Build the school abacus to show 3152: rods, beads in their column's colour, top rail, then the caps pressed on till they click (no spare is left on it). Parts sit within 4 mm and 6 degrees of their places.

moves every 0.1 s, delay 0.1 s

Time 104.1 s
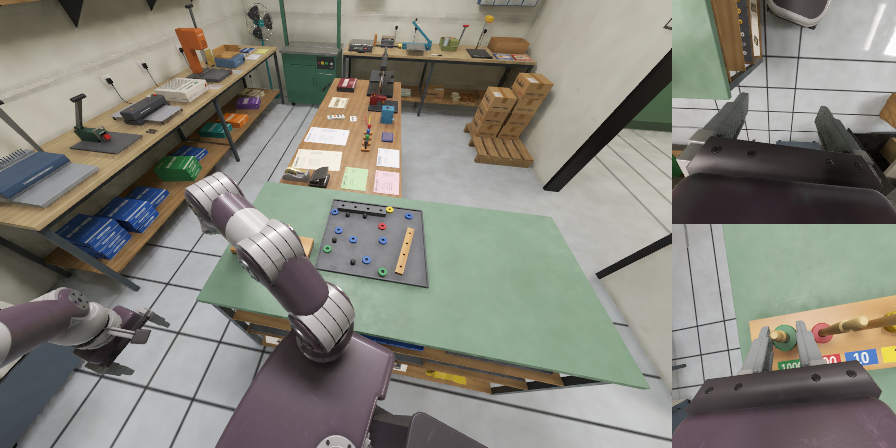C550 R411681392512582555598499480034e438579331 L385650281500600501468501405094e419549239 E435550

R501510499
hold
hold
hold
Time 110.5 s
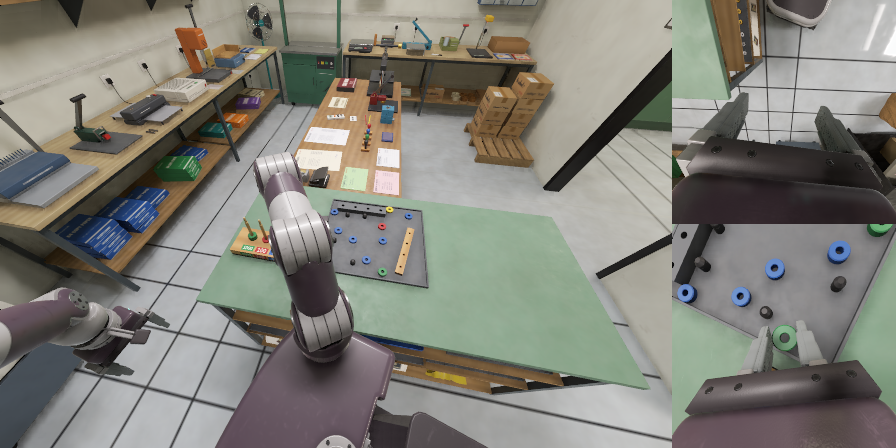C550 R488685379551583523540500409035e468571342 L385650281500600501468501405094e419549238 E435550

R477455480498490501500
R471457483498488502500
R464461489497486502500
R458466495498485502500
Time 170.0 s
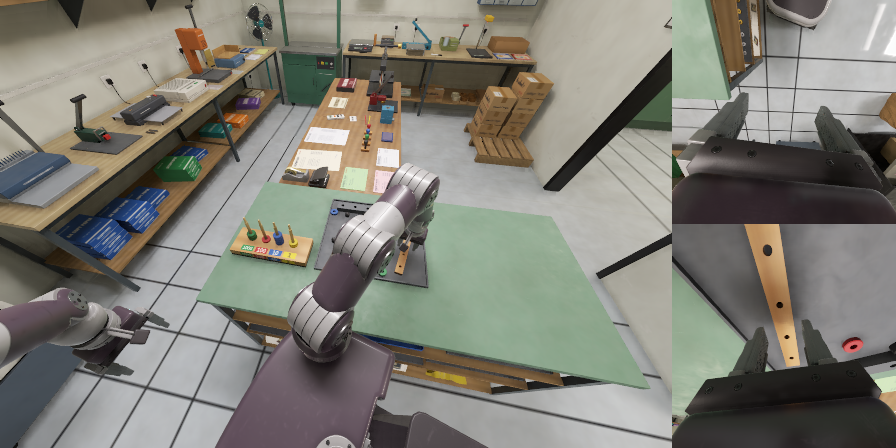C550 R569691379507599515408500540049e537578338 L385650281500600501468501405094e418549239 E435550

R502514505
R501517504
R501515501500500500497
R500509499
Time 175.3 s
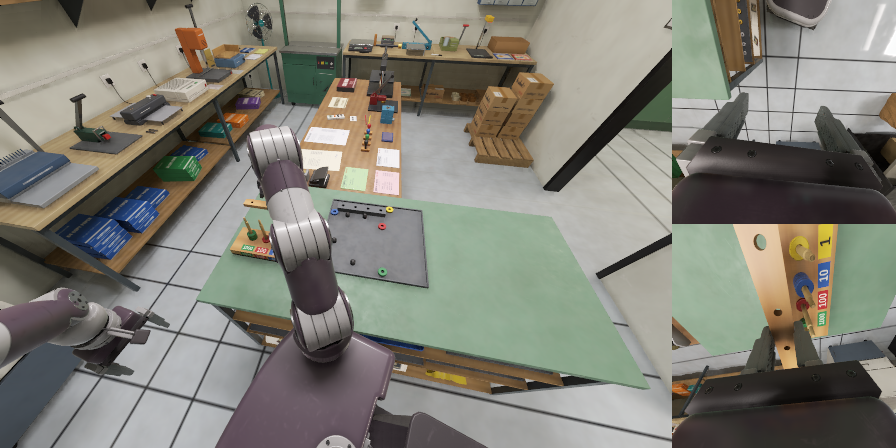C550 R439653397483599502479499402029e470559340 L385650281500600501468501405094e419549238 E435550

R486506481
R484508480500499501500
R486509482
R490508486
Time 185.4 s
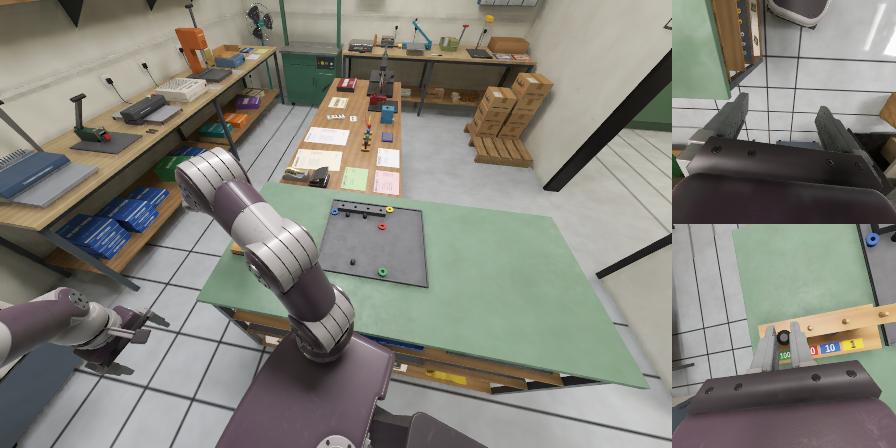C550 R413652389513583555598499478020e449559322 L385650281500600501468501405094e419549239 E435550

R491509498
R498503499
hold
hold
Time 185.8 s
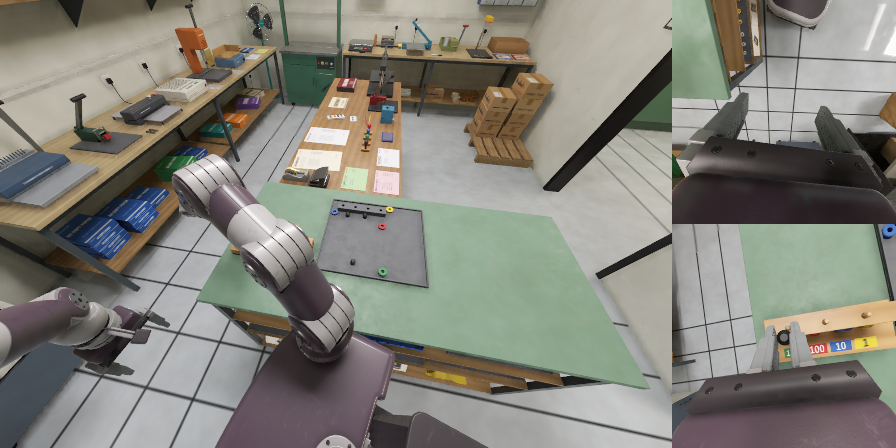C550 R409656389511583555598500480020e445563323 L385650281500600501468501405094e419549239 E435550

R502500502
R504500505
R504501506501500500500
R504501506
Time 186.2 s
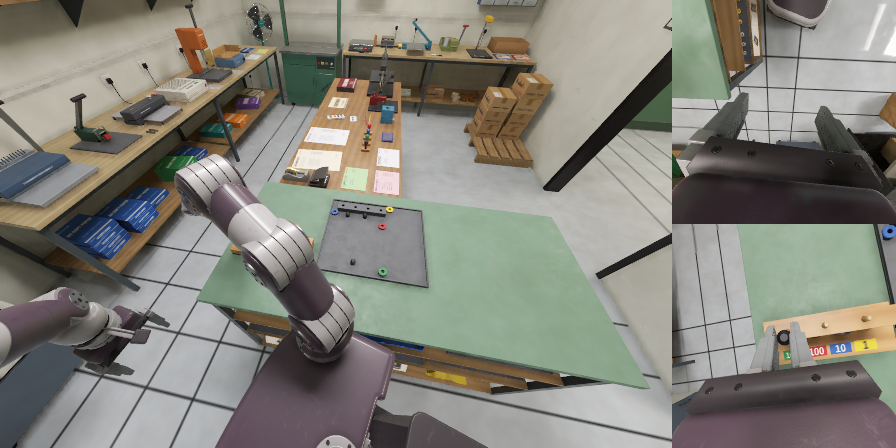C550 R410656391511583555598500480020e445564324 L385650281500600501468501405094e419549239 E435550

R503502504
R502502502
R502503500
R501504499
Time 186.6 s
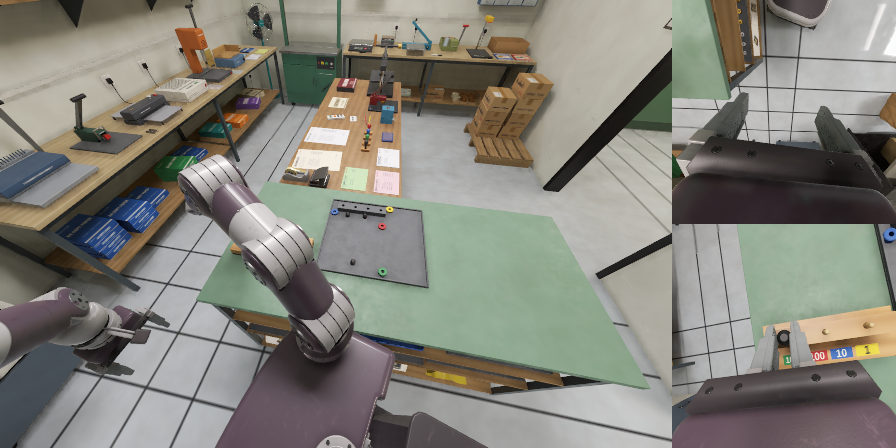C550 R411658393511582556598500480020e445565325 L385650281500600501468501405094e419549239 E435550

R501504499
R501503499
R501502498
hold
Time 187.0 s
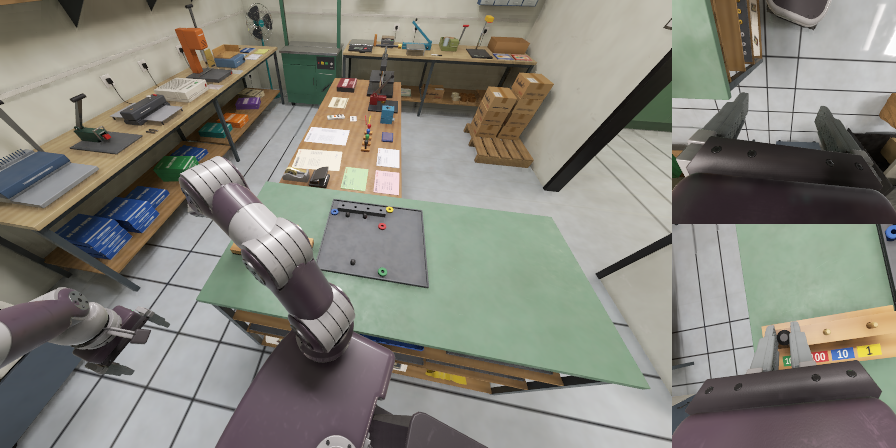C550 R411660393511582556598500480020e445566326 L385650281500600501468501405094e419549239 E435550

hold
R500498499
R500499499
R501502499
R501504499
R500505499
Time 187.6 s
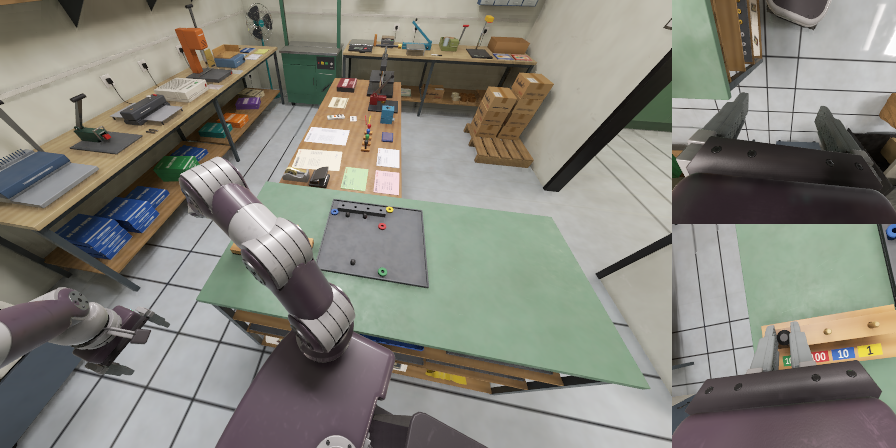C550 R411660393511582556598500480020e445566326 L385650281500600501468501405094e419549239 E435550

R500507498
R501510498
R501512499499500499500
R501512500
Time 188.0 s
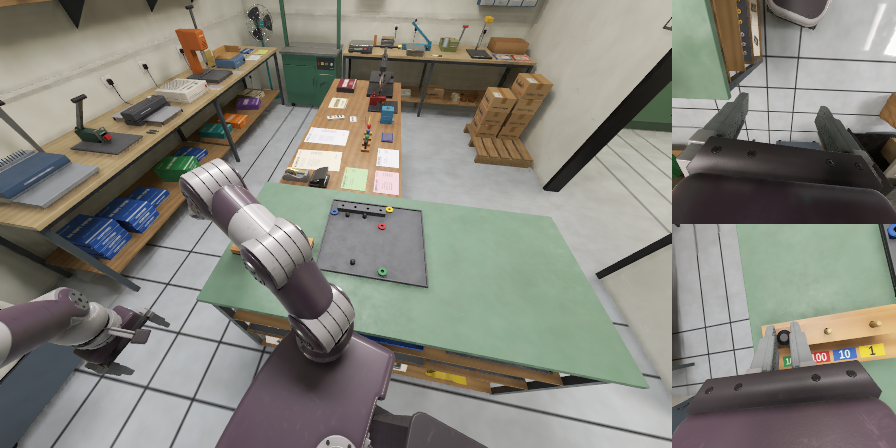C550 R410661393511582557598501480020e443568327 L385650281500600501468501405094e419549240 E435550

hold
hold
R503505499
R503501499
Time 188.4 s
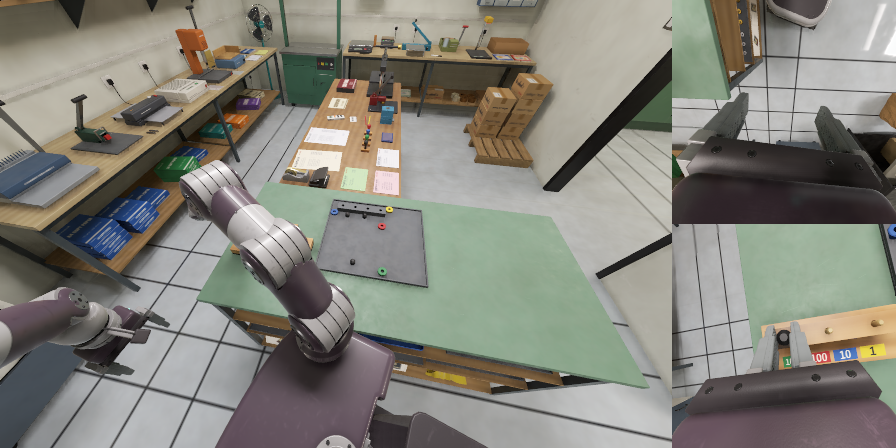C550 R410662393511582557598500480020e443568327 L385650281500600501468501405094e418549240 E435550

R502497500
R502494500
R502493499
R501495498
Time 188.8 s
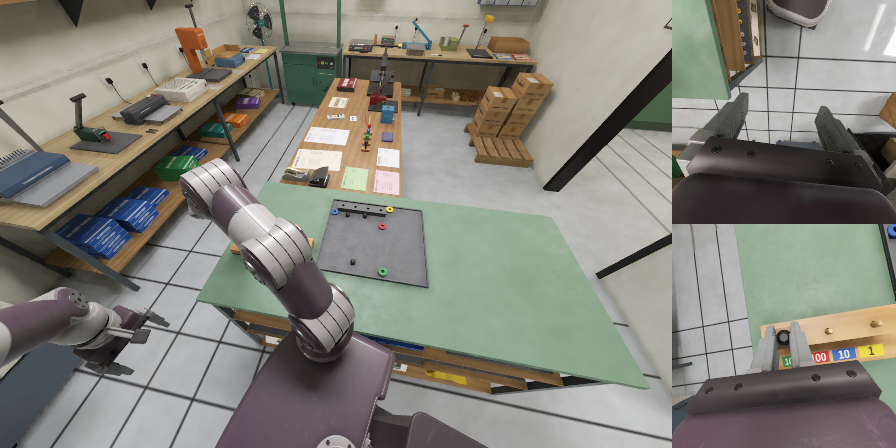C550 R411661393511582555598500480020e444567326 L385650281500600501468501405094e419549238 E435550

hold
hold
hold
hold
R501498498
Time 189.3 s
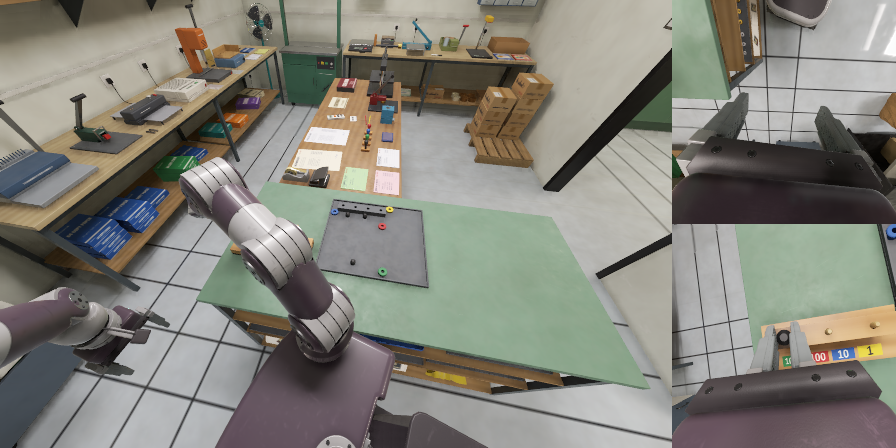C550 R411661393511582555598500480020e444567326 L385650281500600501468501405094e419549238 E435550

hold
R501498498
R501498498
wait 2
R501502498
R501505498500500500513
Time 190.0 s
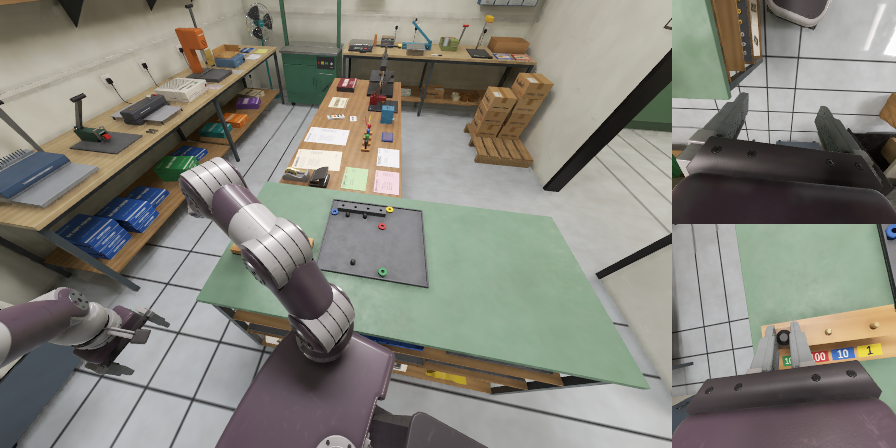C550 R411660392511582556598500480020e445566326 L385650281500600501468501405094e419549238 E435550

hold
hold
hold
hold
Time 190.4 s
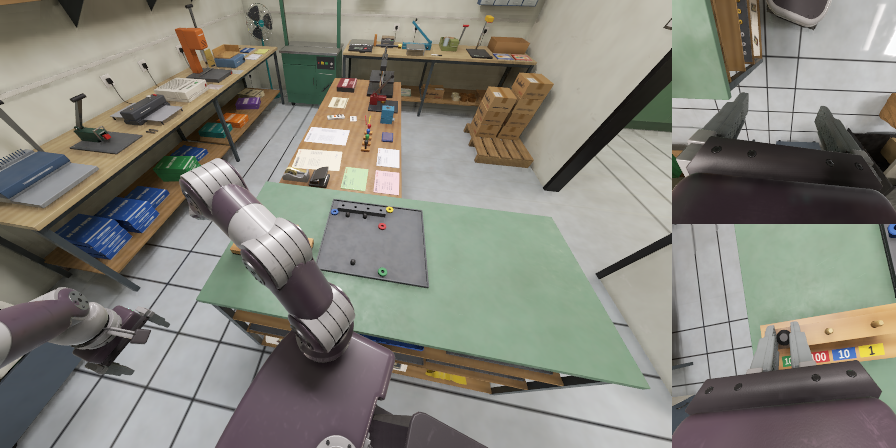C550 R411662392511582556598500480020e444567326 L385650281500600501468501405094e419549239 E435550

hold
hold
hold
R500498498
R499490495
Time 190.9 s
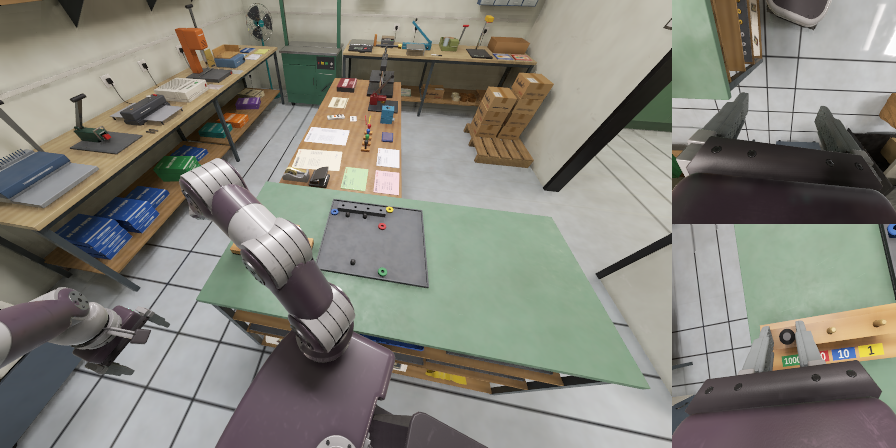C550 R411662392511582556598500480033e444567326 L385650281500600501468501405094e419549239 E435550

R501480490500501500500
R512473484500503500500
R525472482499505500504
R540477483499508500500
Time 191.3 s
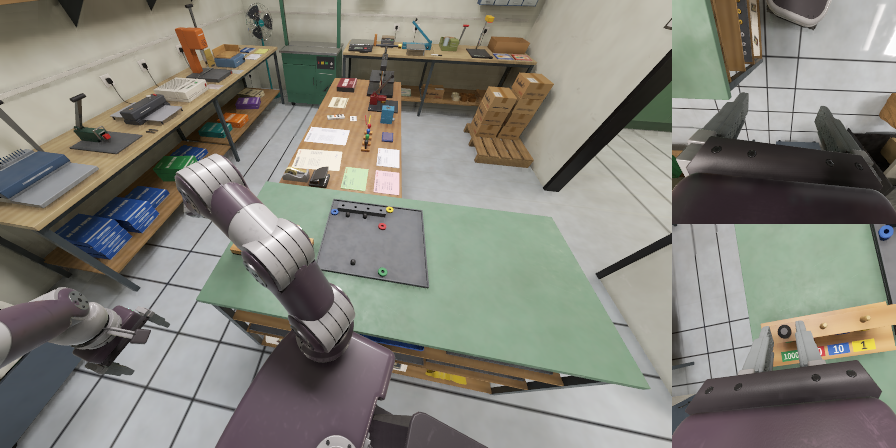C550 R413655389512582555598500479033e447562323 L385650281500600501468501405094e419549238 E435550

R552484485498510500500
R558489486498511500500
R559491486498511500504
R560495486499512500500
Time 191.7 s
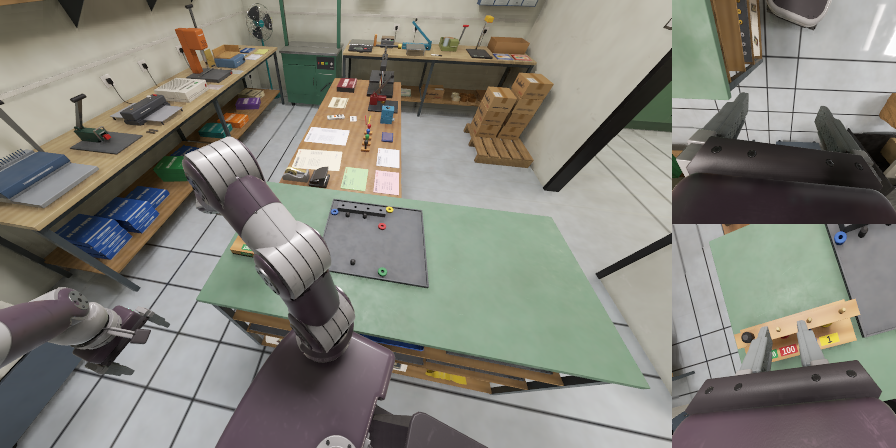C550 R432648383518583552594501467037e458552317 L385650281500600501468501405094e419549239 E435550

R560499486499512499500
R559504486499512499500
R559509486499512499503
R558515486500512499500
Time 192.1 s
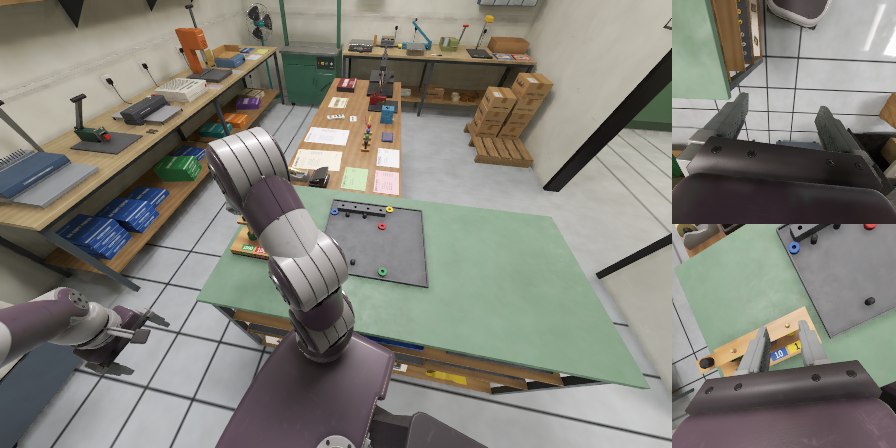C550 R456647378525584548588500452041e469546314 L385650281500600501468501405094e419549239 E435550

R556520487500511499500
R553525487500510499500
R551529487501510498500
R549532488501510498500
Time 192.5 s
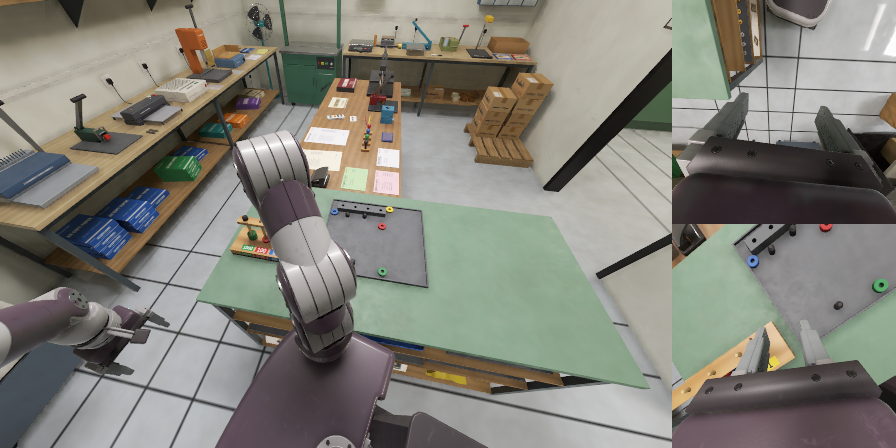C550 R479656373533584543579500439044e477548314 L385650281500600501468501405094e419549239 E435550

R548534488501509499500
R547534488501509499500
R547535487502509499500
R545536488502509498500
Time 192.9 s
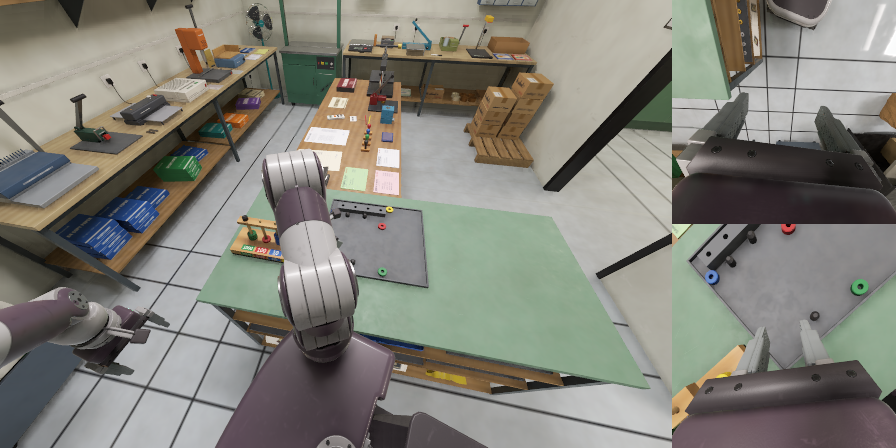C550 R499670369539583539571500429044e482558319 L385650281500600501468501405094e419549239 E435550

R540537489502508498500
R528532492501505499500
R515525495
R506514497501501500500
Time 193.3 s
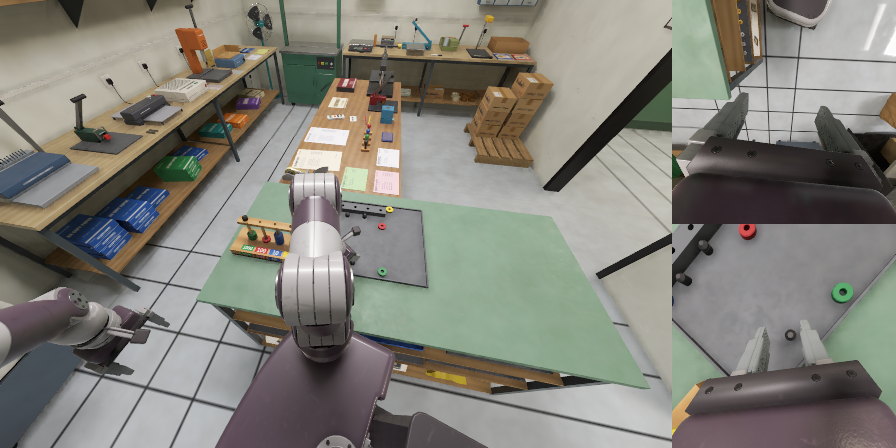C550 R514685365545582536563500422044e489571323 L385650281500600501468501405094e418549239 E435550

hold
hold
hold
hold
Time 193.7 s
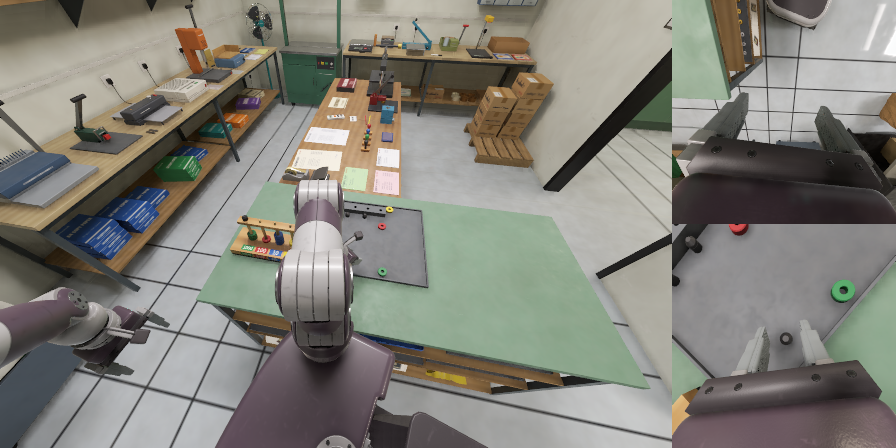C550 R516689365545582536562500422044e490575324 L385650281500600501468501405094e418549239 E435550

hold
hold
R500499500
hold
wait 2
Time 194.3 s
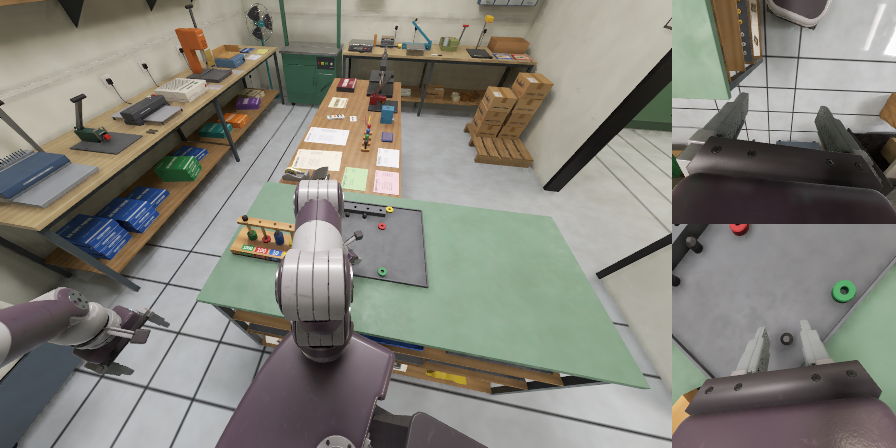C550 R516689365545582536562500422044e490575324 L385650281500600501468501405094e418549239 E435550

R500508499499500500489
R499516499
R499518499e499515513
R500514499e500512512
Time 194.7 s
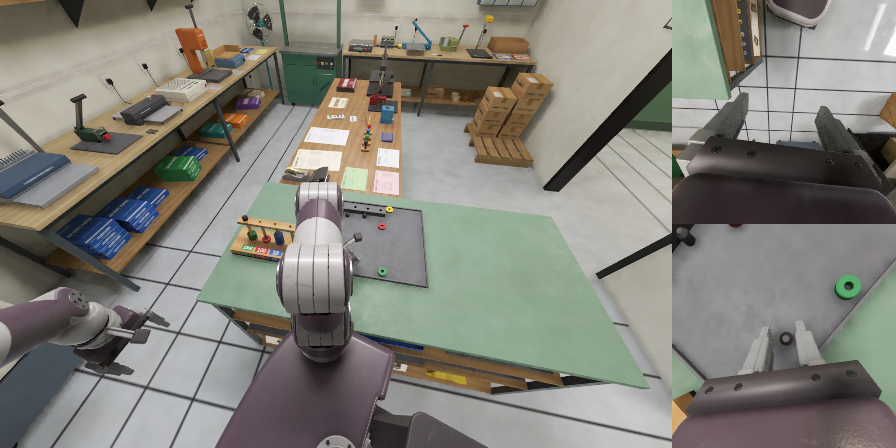C550 R516694365545582535562499421033e490578326 L385650281500600501468501405094e418549239 E435550

R500509498
R500504498
hold
hold
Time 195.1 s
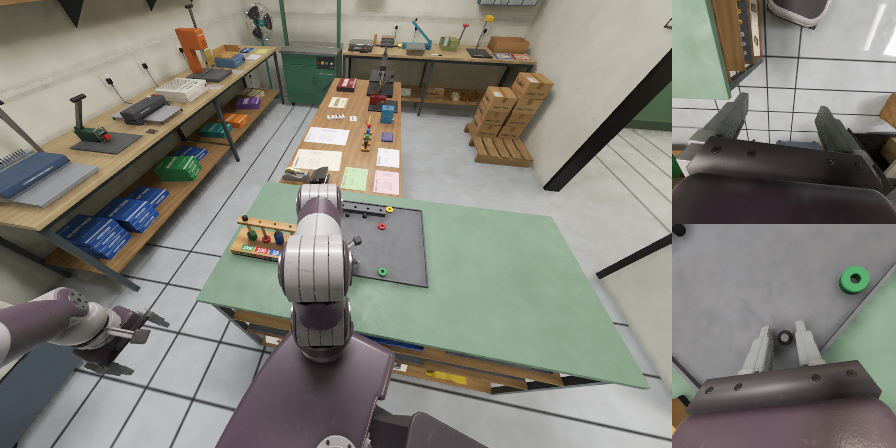C550 R515697365545582535562499422033e490582330 L385650281500600501468501405094e418549239 E435550

R500499499500500500467
hold
hold
hold
hold
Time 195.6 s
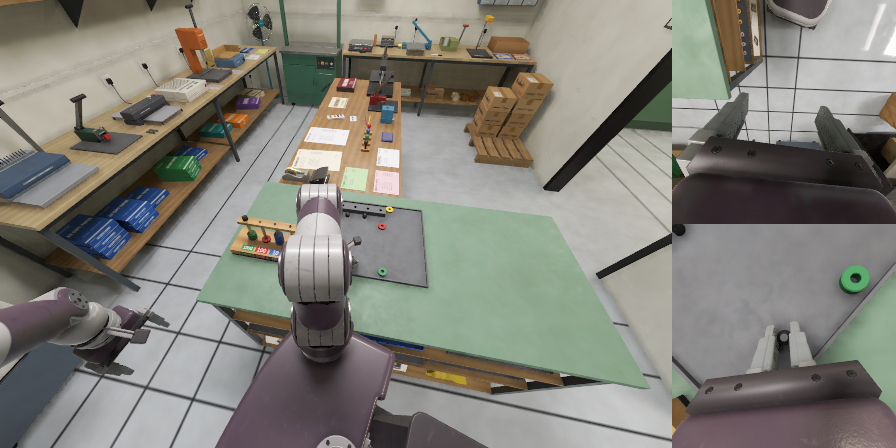C550 R515697365545582535562499422020e490582330 L385650281500600501468501405094e418549239 E435550

hold
R501489499
R499478499
R490467501500498501500
R480460503499496501500
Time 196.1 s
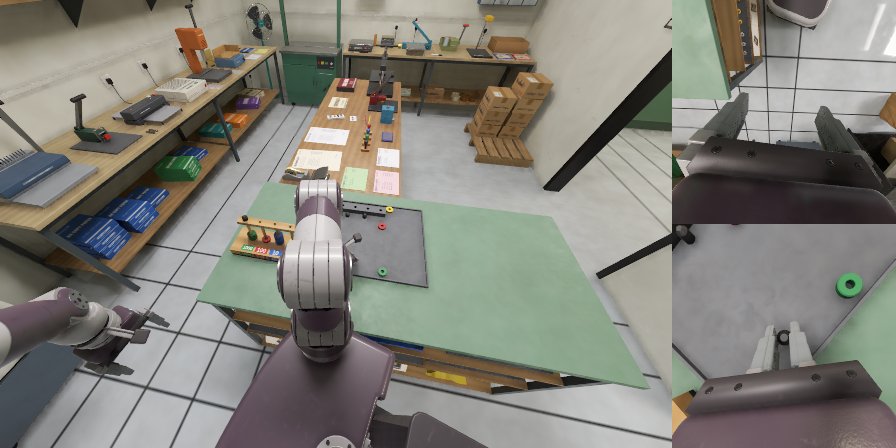C550 R515691365545582535562500422020e489578328 L385650281500600501468501405094e418549239 E435550

R469460506498493501500
R461465508498491501500
R457468509498491501500
R456469509499490501500
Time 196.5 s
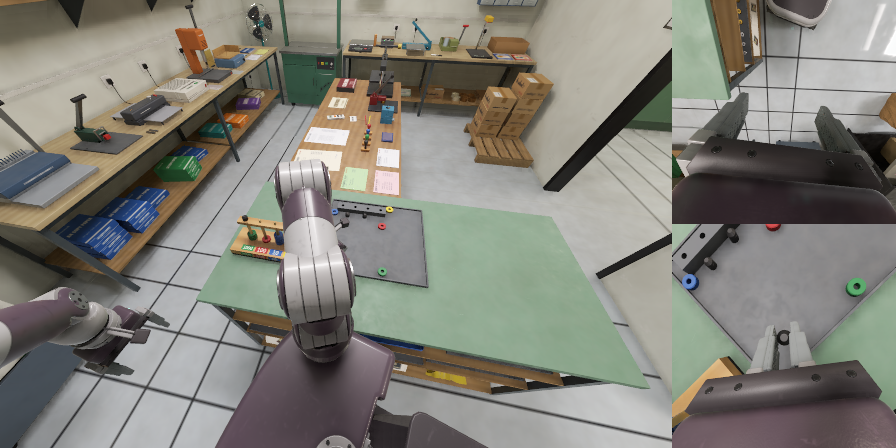C550 R501676368540583539570499429020e484563323 L385650281500600501468501405094e419549239 E435550

R454470509499490501500
R453471509499490501500
R452473509499489501500
R451476510500488501500
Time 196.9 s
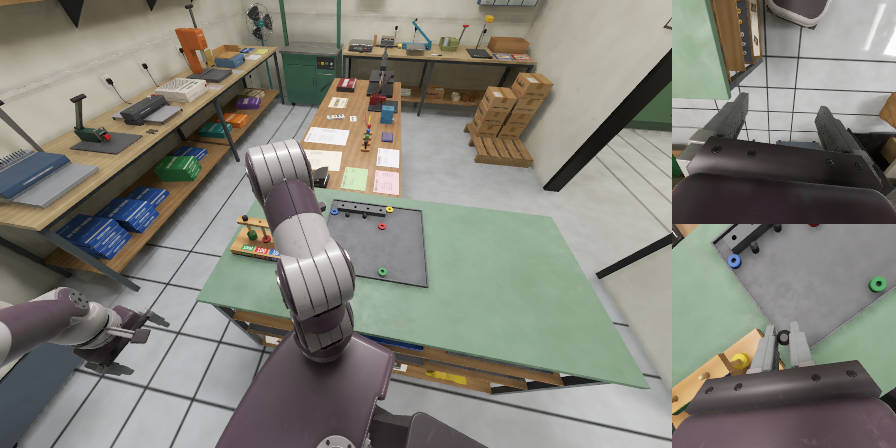C550 R482663373534584543580499439019e476553319 L385650281500600501468501405094e419549239 E435550

R450479510500488501500
R448482510500488501500
R447485511500488501500
R446489511501488500500
